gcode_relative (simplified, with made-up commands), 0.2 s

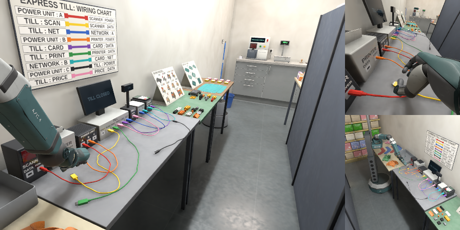R 573 -497 856, 57 6 -82, 11 -99 0, 11, tips 17 27 105, 18 63 106, 6 43 73. Base. Camera -150 -241 1343, 63 -69 -36, -73 -68 5

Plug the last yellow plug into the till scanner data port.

G91 G1 X1.8 Y0.7 Z-4.8 A0.1 B-0.1 C-0.3 S6.0
M100 (thumb) 0.5 1.5 1.0
M100 (index) 0.1 0.9 1.1
